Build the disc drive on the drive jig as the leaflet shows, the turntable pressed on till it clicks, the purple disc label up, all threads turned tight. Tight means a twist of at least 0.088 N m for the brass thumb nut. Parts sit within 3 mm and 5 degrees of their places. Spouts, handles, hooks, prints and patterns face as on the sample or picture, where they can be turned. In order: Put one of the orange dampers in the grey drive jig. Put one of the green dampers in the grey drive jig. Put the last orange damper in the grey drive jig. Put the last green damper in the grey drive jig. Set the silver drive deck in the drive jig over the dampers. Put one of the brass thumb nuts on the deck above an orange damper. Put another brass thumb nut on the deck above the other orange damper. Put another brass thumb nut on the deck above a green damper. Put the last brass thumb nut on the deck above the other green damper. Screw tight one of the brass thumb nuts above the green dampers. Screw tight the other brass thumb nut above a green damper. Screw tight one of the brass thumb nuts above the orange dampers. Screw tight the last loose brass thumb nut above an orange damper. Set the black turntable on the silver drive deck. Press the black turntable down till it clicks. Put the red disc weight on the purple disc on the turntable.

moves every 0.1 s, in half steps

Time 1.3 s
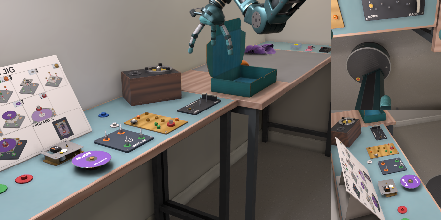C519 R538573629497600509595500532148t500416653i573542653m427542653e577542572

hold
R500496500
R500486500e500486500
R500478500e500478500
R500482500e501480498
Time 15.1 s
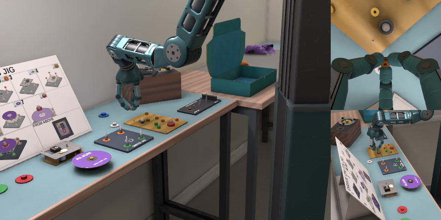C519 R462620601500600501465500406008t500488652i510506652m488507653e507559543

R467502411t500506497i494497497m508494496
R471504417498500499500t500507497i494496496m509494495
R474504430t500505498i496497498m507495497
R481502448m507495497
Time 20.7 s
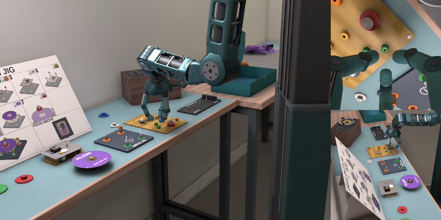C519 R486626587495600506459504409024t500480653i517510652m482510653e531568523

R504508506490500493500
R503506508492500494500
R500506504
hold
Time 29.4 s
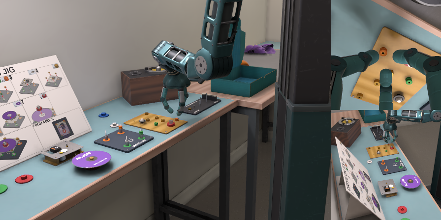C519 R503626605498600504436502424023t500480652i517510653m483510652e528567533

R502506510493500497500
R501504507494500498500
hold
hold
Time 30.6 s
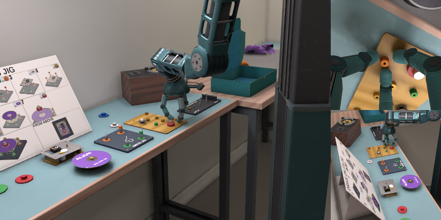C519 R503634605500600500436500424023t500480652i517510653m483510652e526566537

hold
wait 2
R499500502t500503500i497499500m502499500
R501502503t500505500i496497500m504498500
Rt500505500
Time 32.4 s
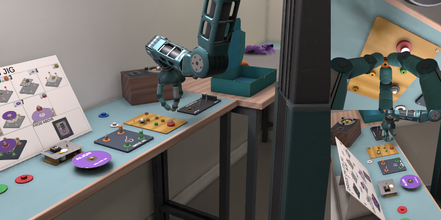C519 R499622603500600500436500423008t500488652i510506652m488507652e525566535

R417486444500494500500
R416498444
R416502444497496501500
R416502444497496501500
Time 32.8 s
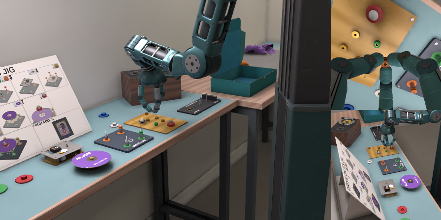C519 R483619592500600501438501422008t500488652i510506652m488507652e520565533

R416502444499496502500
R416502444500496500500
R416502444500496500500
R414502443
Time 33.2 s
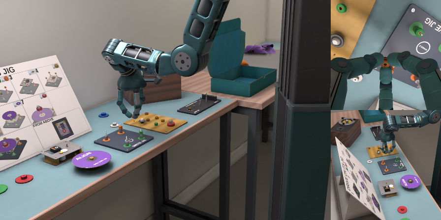C519 R463620579501600501441501419008t500488652i510506652m488507652e510563532

R416502444
R423502447i492497496
R431502453i492497496
R448500464i492497496
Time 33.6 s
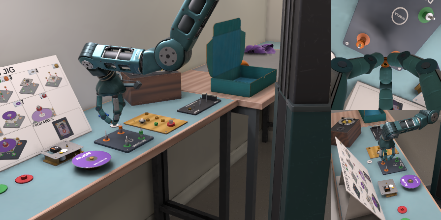C519 R447620568500600501441501419008t500488652i510506652m488507652e499558531

R465500476i492497496m508496496
R483500488i492497496m509496496
Ri492497496m509496496
Ri492498496m509496496
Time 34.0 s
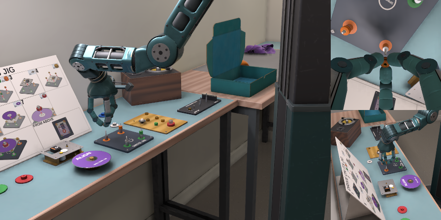C519 R442620564500600500441501419008t500488652i510506652m488507652e495556531

Ri492498496m509496496
Ri492498496m509496496
R500508500i492498496m508496496
R500518500i492498496m509497495
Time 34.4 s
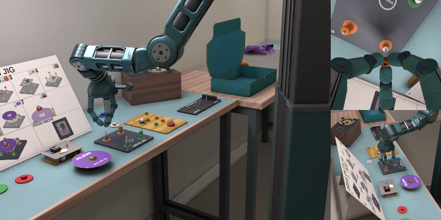C519 R443621564500600500441500419008t500488652i510506652m488507652e495556531

R500520500i492498496m509497495
R502518501i492498496m508497496
R500516500i492498496m508497496
R500514500i492498496m508497496
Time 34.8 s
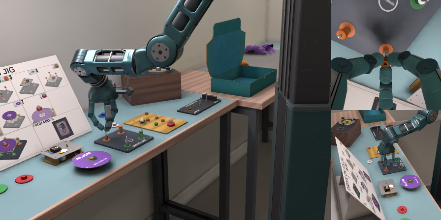C519 R443625564500600500441500419008t500488652i510506652m488507652e494555531

R500508500i492498496m508497496
Ri492498496m509497496
Ri492498496m509497496
Ri492498496m508497496
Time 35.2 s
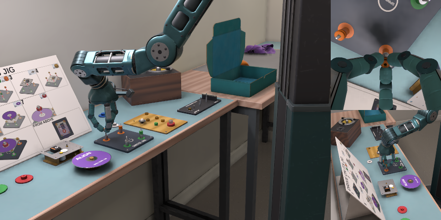C519 R443626564500600500441500419008t500488652i510506652m488507652e494555531

R500502500i492498497m508497496
R500508500i492498497m508497496
R500516500i492498497m509497496
R500520500i492498496m509497496
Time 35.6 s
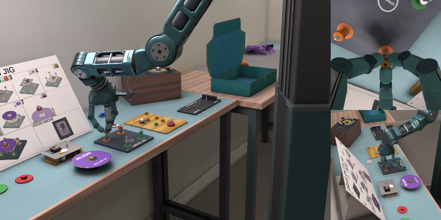C519 R443627564500600500441500419008t500488652i510506652m488507652e494555531

R500520500i491498496m509497496
R500514500i491498496m508497496
Ri492498496m508497496
Ri492498496m508497496
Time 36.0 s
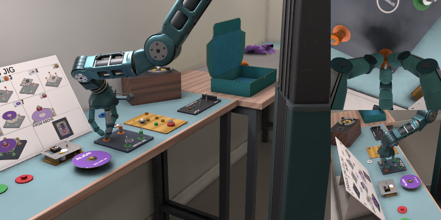C519 R443630564500600500441500419008t500488652i510506652m488507652e493554531

Ri492498496m509497496
Rt500503498i494499497m507498497
R500500500t500501499i498500499m502499499
R500498500t500499500i501500500m499500500
Rt500499500m499501500
R500496500t500498500i501501500m498501500
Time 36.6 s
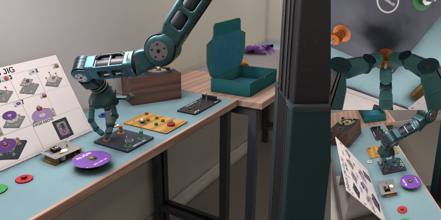C519 R443629564500600500441500419011t500486652i511506652m487508652e493555531

R500484500t500497500i502501500m498501500
R500470500t500496500i505503500m496502500
R500464500t500496500i505503500m497502500
R502464501m498501500
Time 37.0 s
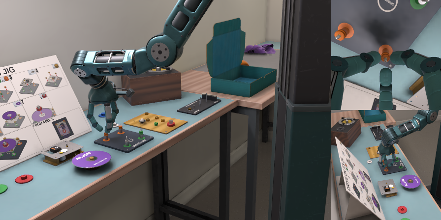C519 R443625564500600500441500419019t500482652i515509652m484510652e494555531

R500476500
Rt500499500
Rt500499500
Rt500499500
R501500503t500500501
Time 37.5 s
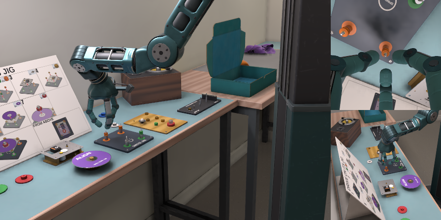C519 R443622564500600500441500419022t500480652i517510652m483510652e495556531

R510498507503498503500
R523494512507494505500
R541490520514490508500
R559486530519486511500
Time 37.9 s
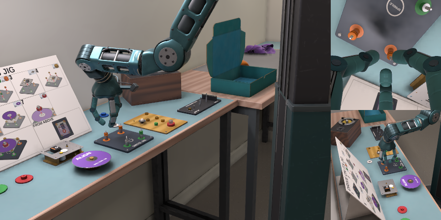C519 R447620567497600505444502417022t500481653i517510652m483510652e502560529

R576486540525480513500
R588486547527478514500
R596490550528476512500
R596496555525478509500
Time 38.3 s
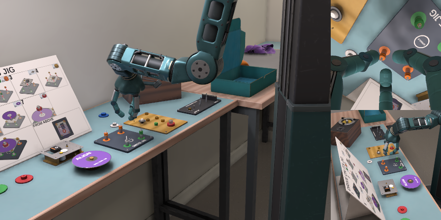C519 R461618575487597519454511412022t500481653i517510652m483510652e525567523

R593510558514478502500
R585520561502478494500
R562528558489482486500
R539530550480486480500
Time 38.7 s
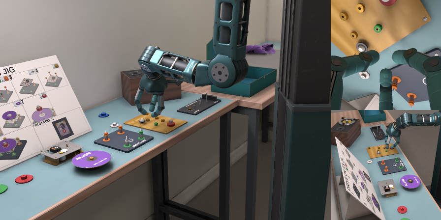C519 R481621588485597521471516406022t500481653i517510652m483510652e536568519

R519526541478490480500
R511520529479492482500
R505514519483496488500
R503510512487498490500
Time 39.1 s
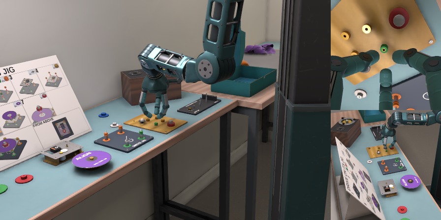C519 R484626594496600506478505403022t500481653i517510652m483510652e529568527

R502508510490498493500
R501508507492498494500
hold
hold
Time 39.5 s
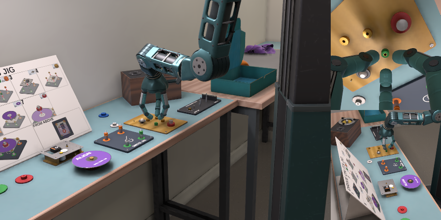C519 R484627596500600500479500402022t500481653i517510652m483510652e526567531

hold
R502512501
R501526503
R499532502
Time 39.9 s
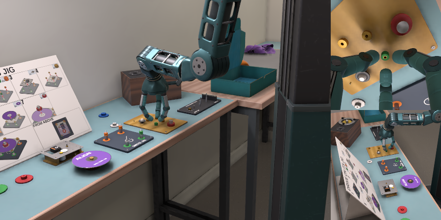C519 R484630596500600500479500402022t500481653i517510652m483510652e526567531

R499526502
R500516500
hold
hold
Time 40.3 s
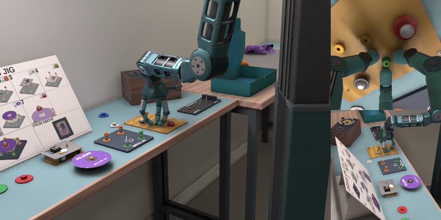C519 R484633596500600500479500402022t500481653i517510652m483510652e525566531

hold
R498502499t500503500i498499500m502499500
Rt500505500i496498500m504498500
R498502499t500505500
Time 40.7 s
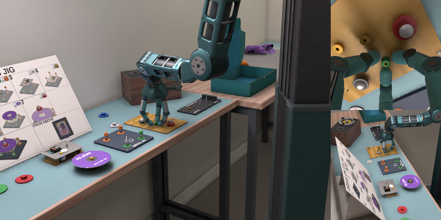C519 R484634596500600500479500402020t500482653i516509652m484509652e525566531

Rt500505500i496498500m504498500
R501500498t500505500i496498500m504498500
Rt500505500i496498500m504498500
Rt500501499i499499499m501500499
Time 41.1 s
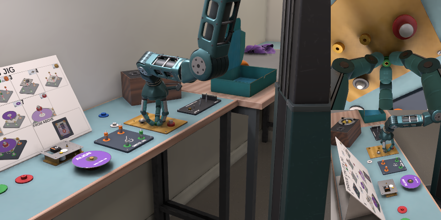C519 R484633596500600500479500402011t500488653i512507653m487507653e525566531

R500500500t500504497i495497497m505497497
R500492500t500507496i491495495m509495495
R500478500m508495496
R497460497
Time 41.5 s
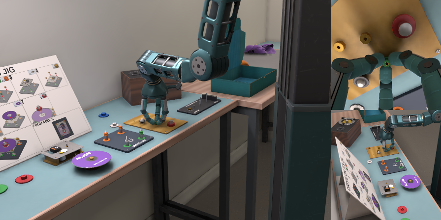C519 R484632596500600500479500402008t500489652i512507652m489507652e526567531

R496448489501502498500
R483444469501510498500
R472450444500518500500
R461468424500522500500
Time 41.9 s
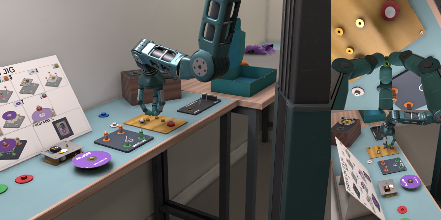C519 R481621590500600501472501404008t500489652i512507652m489507652e525567529

R456488415498524499500
R455500413498524499500
R455502413498522499500
R456504411498522499500
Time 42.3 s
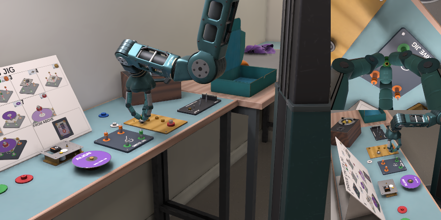C519 R472620572500600501457501410008t500489652i512507652m489507652e523567525

R455502413497520501500
R457502418499518502500
R463502429498516499500
R473502447498514499500
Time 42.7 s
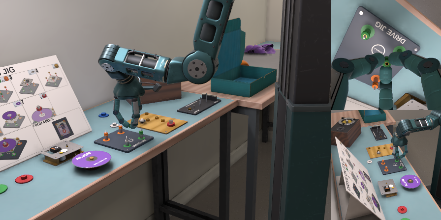C519 R464620556500600501445501416008t500489652i512507652m489507652e518566523

R480502465
R490502483497504501500
hold
hold
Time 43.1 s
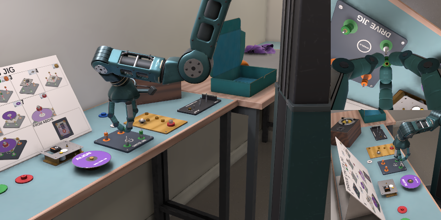C519 R461620551500600500442500419008t500489652i512507652m489507652e515565522

hold
R500508500
R500518500
R502522501
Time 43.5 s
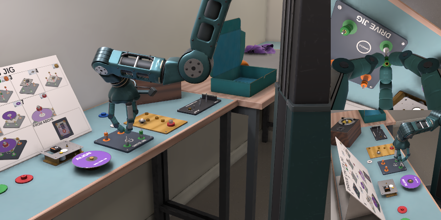C519 R461622551500600500442500419008t500489652i512507652m489507652e515565523

R501518503
R499516502
R499514502
R500508500
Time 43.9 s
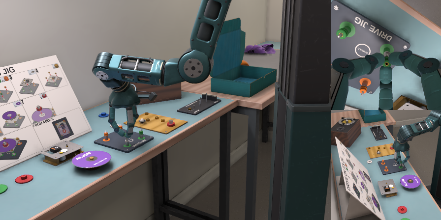C519 R461625551500600500442500419008t500489652i512507652m489507652e515565523

Rt500505497i491495495m507497496
Rt500505498m507497497
Rm507497497
R500502500m507497497
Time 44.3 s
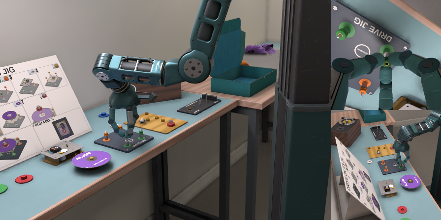C519 R461626551500600500442500419008t500489652i511507652m489507652e515565523

R500508500m508497496
R500516500m508497496
R500520500m508497496
R500518500m507497496
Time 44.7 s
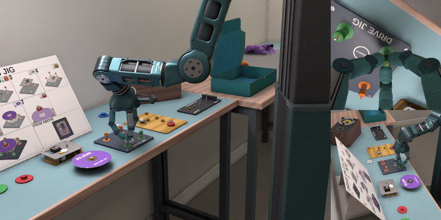C519 R461628551500600500442500419008t500489652i511507652m489507652e515565523

R500512500m507497496
Rm507497496
Rm507497497
Rm507497497
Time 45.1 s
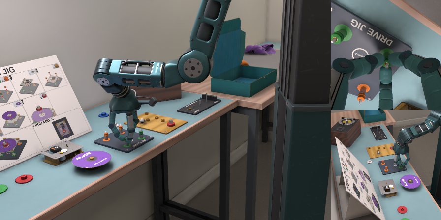C519 R461629551500600500442500419008t500489652i511507652m489507651e515565523

Rt500504498i494496497m506498498
R500500500t500501499i498499499m502499499
R500498500t500499500i501500500m500500499
Rt500499500i501501500m499501500
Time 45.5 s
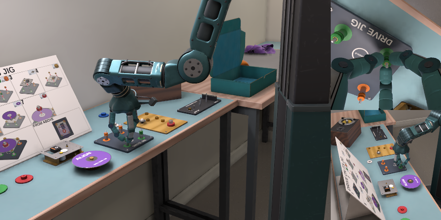C519 R461629551500600500442500419011t500487652i512507652m488507652e515565523

R500496500t500498500i501501500m498501500
R500484500t500498500i502501500m498501500
R500470500t500494500i504502500m496502500
R500462500t500494500
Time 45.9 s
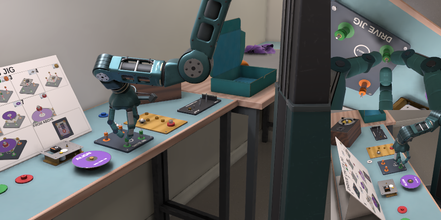C519 R461625551500600500442500419018t500483653i515509652m485509652e515565523

R500464500
R500478500m499501501
R500492500
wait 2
Rt500497500i502501500m498501500
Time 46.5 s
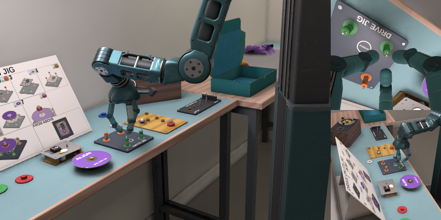C519 R461621551500600500442500419023t500480652i517510652m483510653e515565523

Ri505503502m495503502
hold
Rt500497500i505503502m495503502
Rt500496500i505503502m495503502
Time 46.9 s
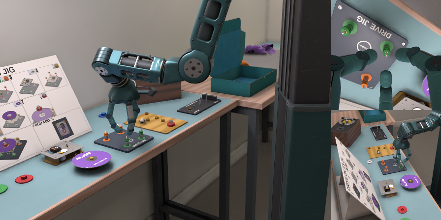C519 R461621551500600500442500419032t500477652i522512654m478513655e515565523

Ri505503501m495503501
Rt500497500i505503501m495503501
Ri505503501m495503501
Ri505503501m495503501
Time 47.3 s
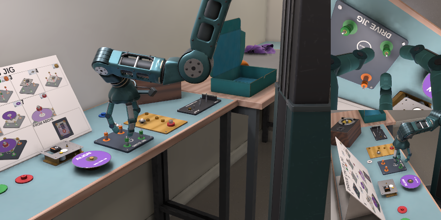C519 R461622551500600500442500419043t500473653i527515655m473516656e515565523

Ri505503501m495503501
Ri505503501m495503501
Ri505503501m495503501
Ri509505501m491505501
